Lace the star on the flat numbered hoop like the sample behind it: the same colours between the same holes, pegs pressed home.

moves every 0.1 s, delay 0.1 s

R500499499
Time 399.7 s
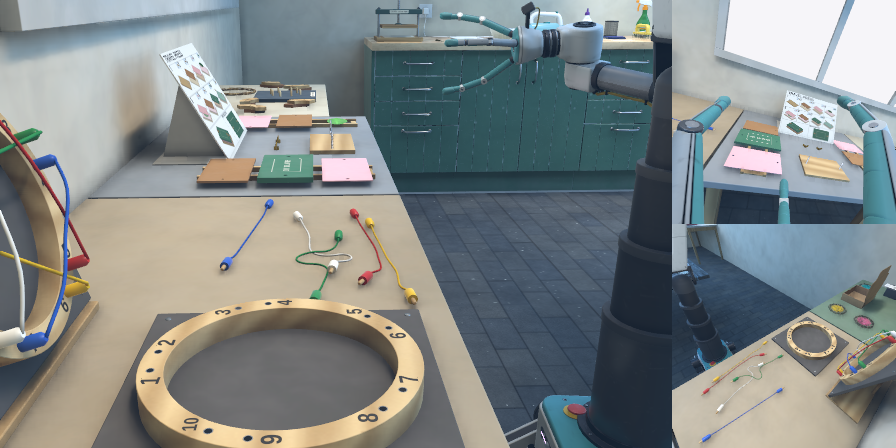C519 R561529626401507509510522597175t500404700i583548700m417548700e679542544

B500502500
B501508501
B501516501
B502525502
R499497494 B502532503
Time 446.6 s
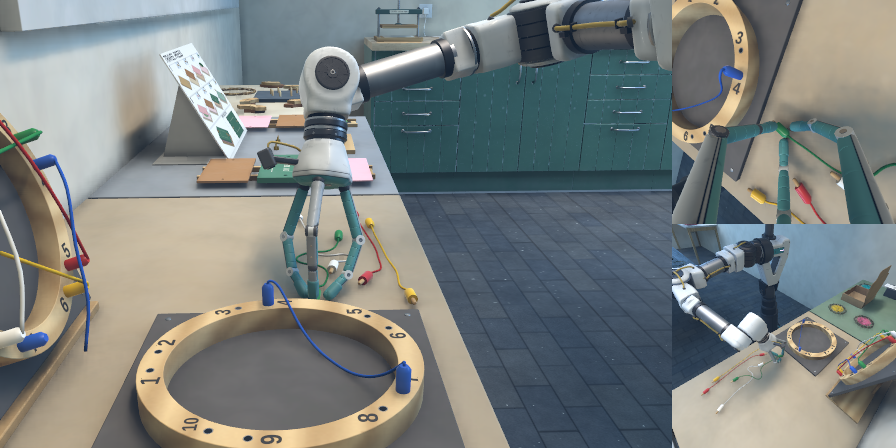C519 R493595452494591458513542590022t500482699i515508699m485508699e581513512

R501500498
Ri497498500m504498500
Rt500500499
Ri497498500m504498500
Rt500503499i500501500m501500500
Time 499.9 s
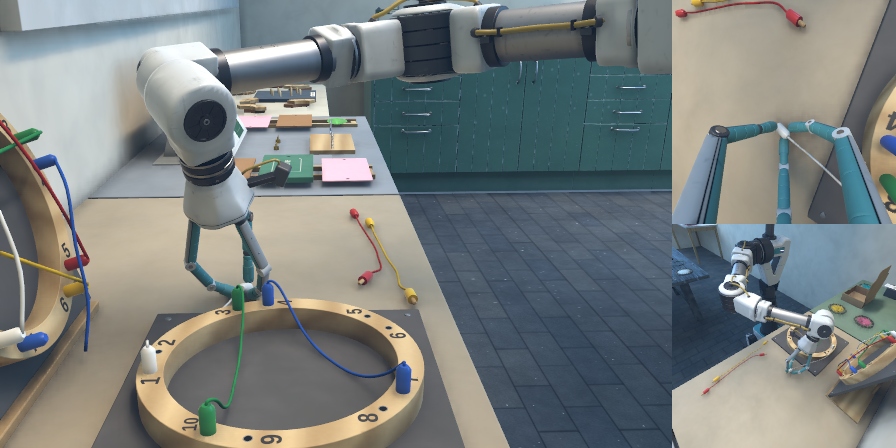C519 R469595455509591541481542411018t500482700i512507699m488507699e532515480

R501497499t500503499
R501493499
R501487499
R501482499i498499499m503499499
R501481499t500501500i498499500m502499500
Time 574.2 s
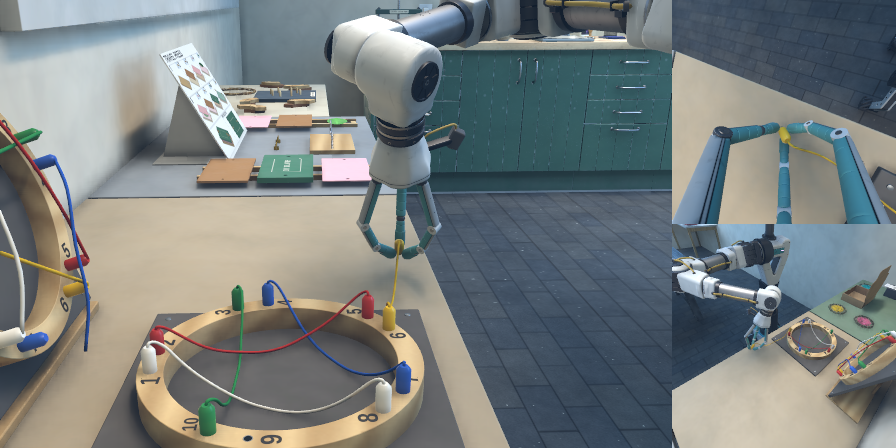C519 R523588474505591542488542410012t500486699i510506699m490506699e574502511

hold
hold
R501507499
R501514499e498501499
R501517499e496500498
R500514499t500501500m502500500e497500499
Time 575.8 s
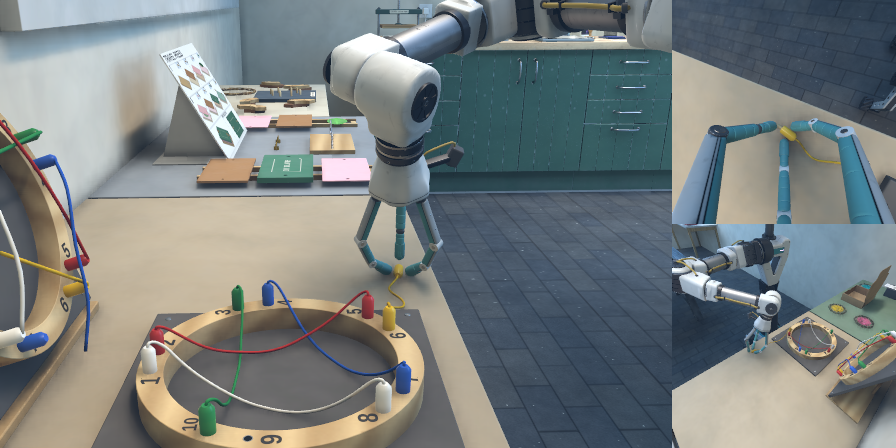C519 R523594474505591542488542410025t500481699i516509699m484509699e573503510

R501493499
R501487498t500502500i499499500m501499500
R502481491t500503499i497498499m503498499
R503479484t500501500i499500500m501500500
R503485485t500502500i497499500m502499500
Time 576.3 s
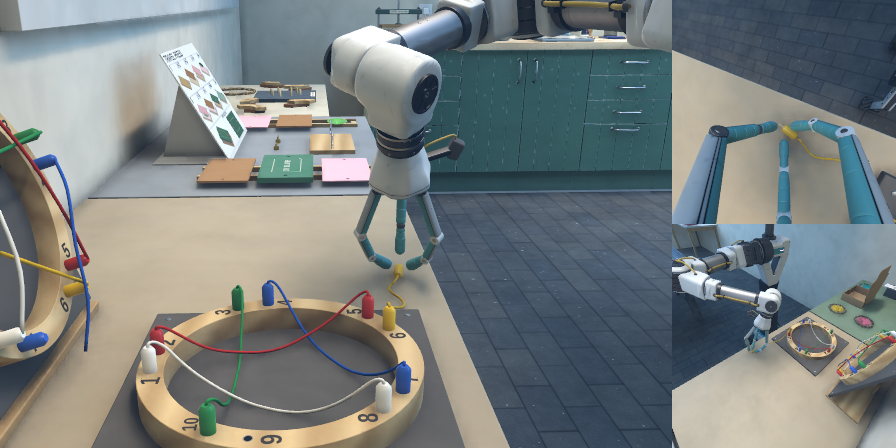C519 R523591473505591542488542410023t500482699i515509699m484509699e573502510

R502493492t500502500i498499500
R501498498t500499501i501500501m500500501
hold
R500500499t500498500
hold
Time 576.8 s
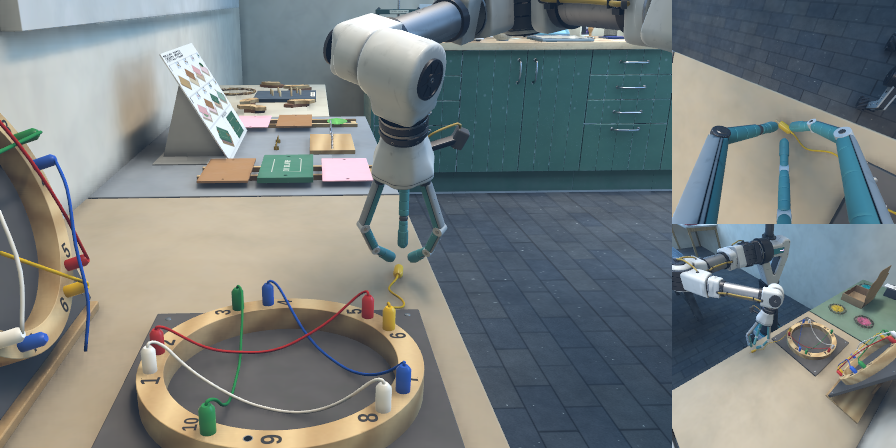C519 R523587470505591542488542410022t500482700i515508700m485509699e571501509

hold
hold
R500507501
R498515502
R498518502500501500500
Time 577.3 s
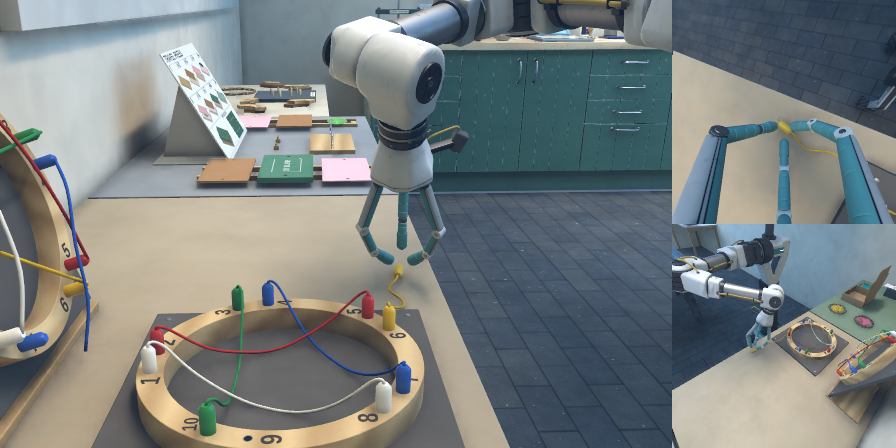C519 R523589470505591542488542410023t500482699i515509700m485509700e571501509

R498515501
R500510500
R500505500
R501503499
R501503499
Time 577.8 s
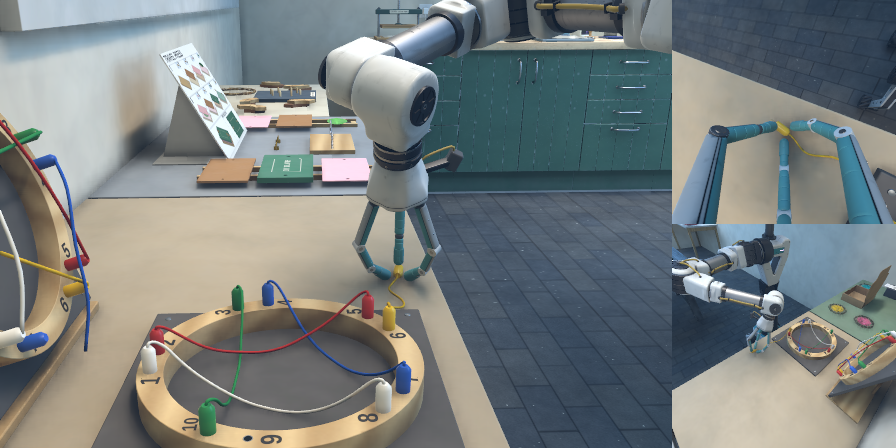C519 R522595471506591542487542410023t500482699i515508700m485509699e569503509

Ri500501500m499500500
Rt500501500i500502500m499501500
hold
Ri500503500m499502501
Rt500502500i500504501
Rm498503501
R501501500i500504501
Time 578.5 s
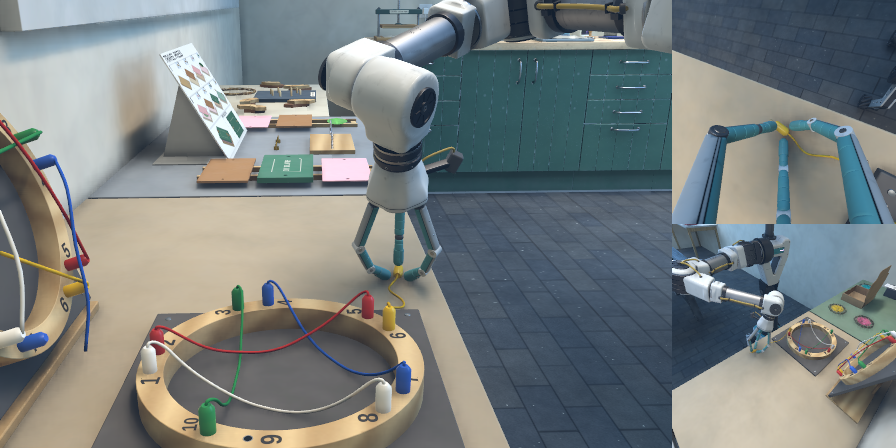C519 R522595471506591542487542410022t500481699i515507699m485508699e569503508

R501500500
R501500501t500502500i500504501m498503501
R502500502i500504501m498503502
R502500503
R502501503i501503501
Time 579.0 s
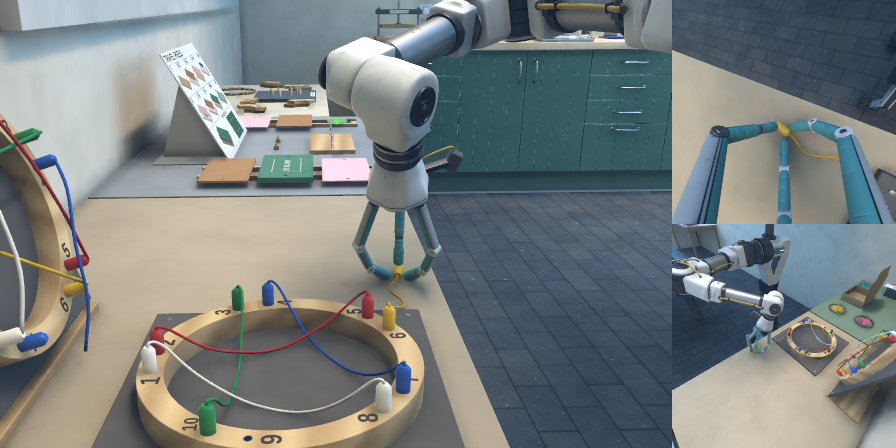C519 R522595471506591542487542410022t500483699i515509699m485509699e570503509

R501501503
Rt500499500m498501501
Rt500501500i497497500m504497500
Rt500501500i497496500m504496500
Rt500500501i496496500m505496500
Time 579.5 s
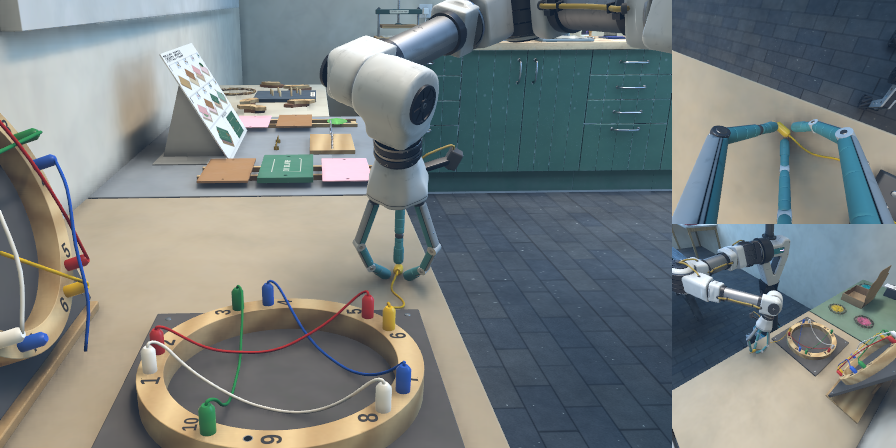C519 R522594472506591541487542410022t500483699i515510699m486509700e571503509

Rt500502499i499499499m502499499
Rt500504499i497499499m503498498
Ri499500499
R502498499
R502494498m501499499
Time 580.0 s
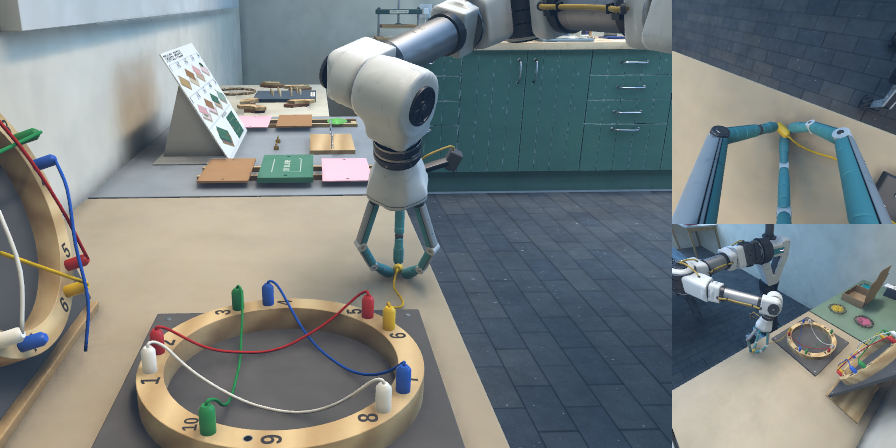C519 R522595473506591542487542410016t500483699i512507699m490506699e571503509

R501489498i498499499
R501482499i497498499
R501481499m502499500
R501483499m502499500
R501490499t500501500i498499500
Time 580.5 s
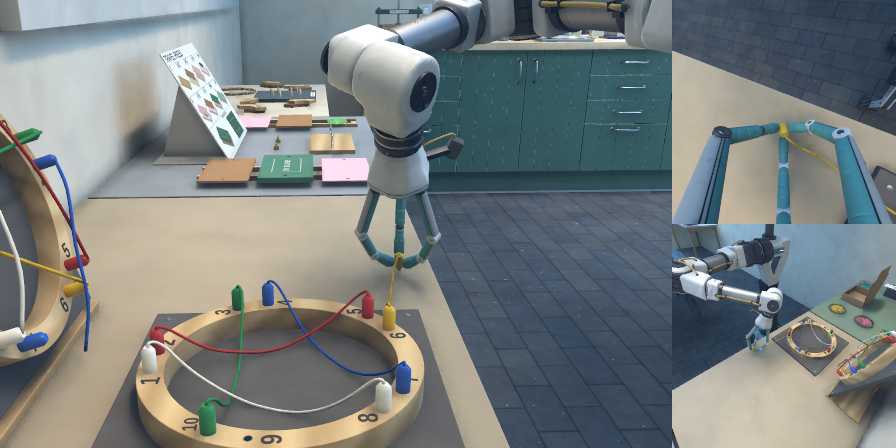C519 R522589472506591541487542410013t500486699i511507698m490505698e572502510

R501494499m502499500
hold
Ri497498499m503499499
hold
hold
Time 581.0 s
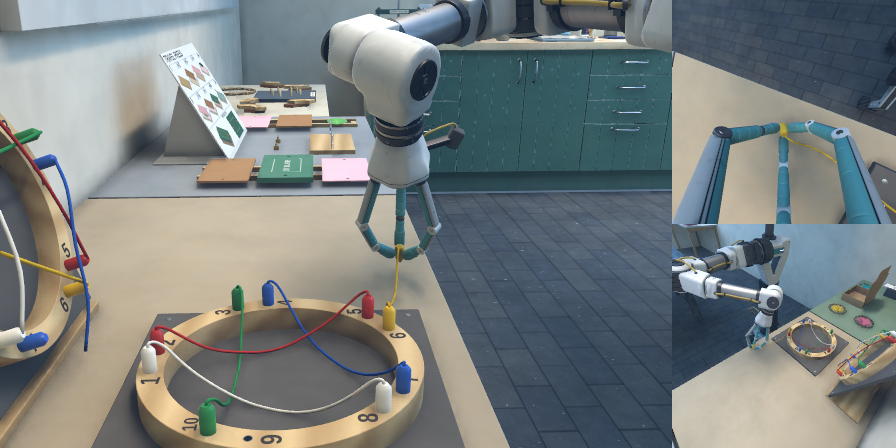C519 R522587472506591542487542410012t500486699i511506699m490505699e572502510

Rt500502499i497499499
hold
hold
Rt500501500
hold
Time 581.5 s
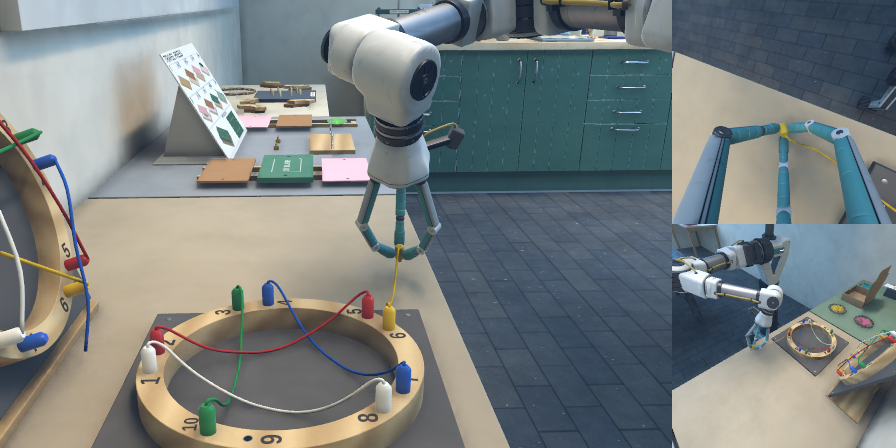C519 R522587472506591542487542410012t500487699i511506699m490505699e572502510

R501497499t500503499i495497498m505498498
R501487497500499501500t500508497i489494496m511494496
R501474494499496503500t500513495i482490493m517491493
R502456490495487509500
R503444487492479514500i483490493
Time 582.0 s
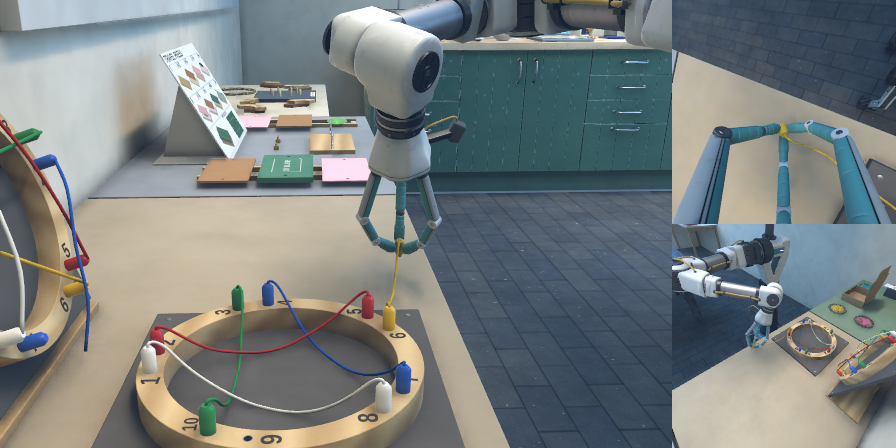C519 R522582471502591541489541409009t500488698i510506699m492504698e576501511

R504437483491474519500
R503437479493472520500
R500438474496472520500
R498440470498472520500
R495444463500473519500
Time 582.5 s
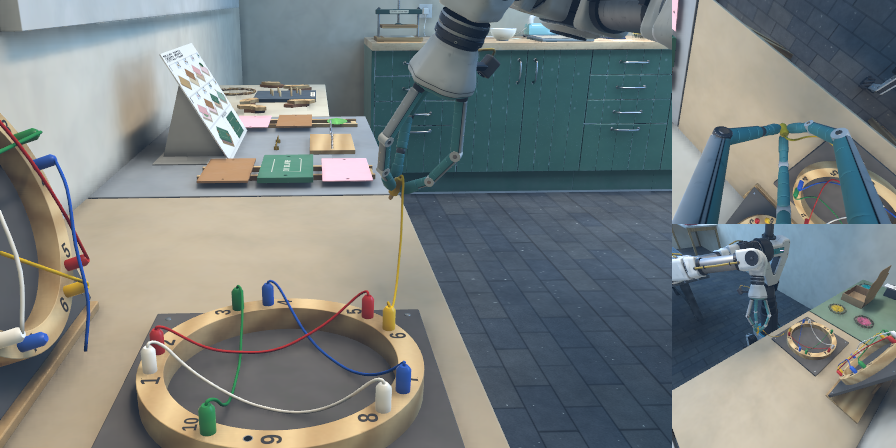C519 R520555461462590523517531407009t500488698i510506699m492504698e598504516

R493450460502475517500
R493463465503481512500
R494476472503487508500
R495484478502490505500
R496486480502492504500
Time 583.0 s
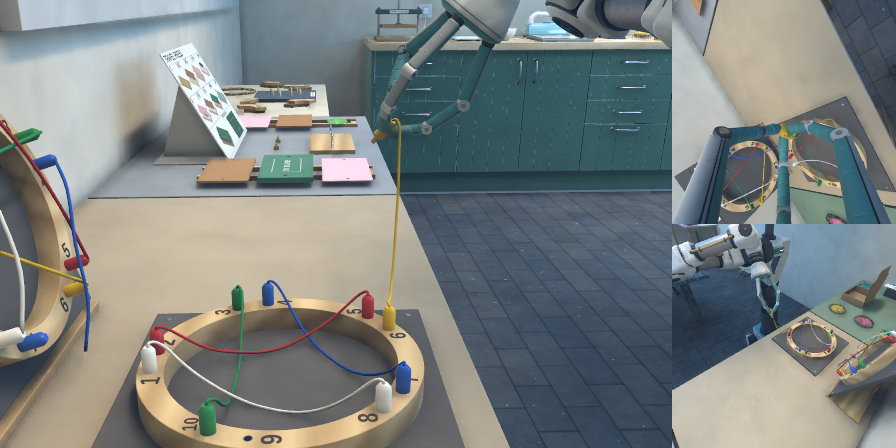C519 R516537447440580511537539416009t500488698i510506699m492504698e596501516

R495487480502492504500
R495487479502492504500
R495490481502493503500i482490492
R496493484502494502500
R497495486502495502500
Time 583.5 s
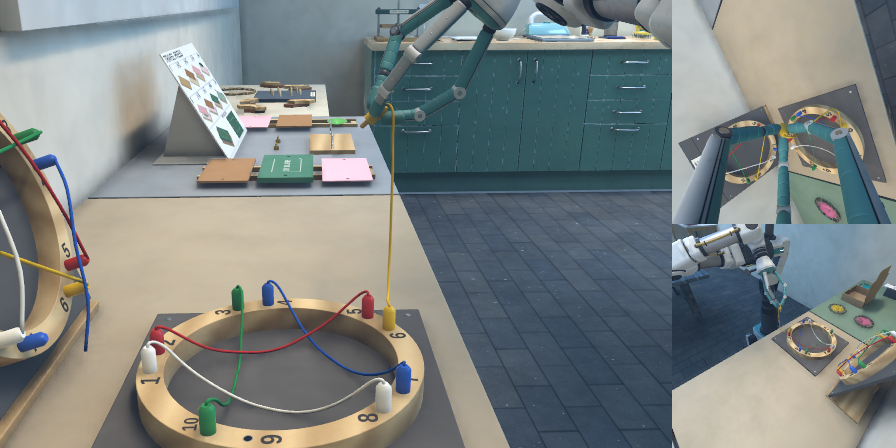C519 R513532438435576506545544422009t500488698i510506699m492504698e590497514

R497495487502496502500e516460496
R498495487502496502500e519454494
R497494487503496502500e519451494
R497494487503496502500
R497493488503496502500
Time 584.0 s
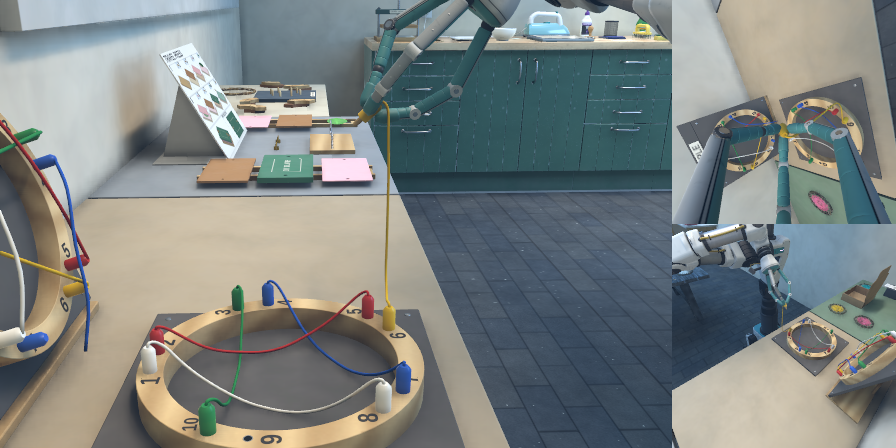C519 R511530432433574503549547427009t500488698i510506698m492504698e587488513

R497494488503496502500
R498495487503496501500
R494496478504494501500e485481490
R486495460508488500500e461470477
R479497442512483499500e439465464
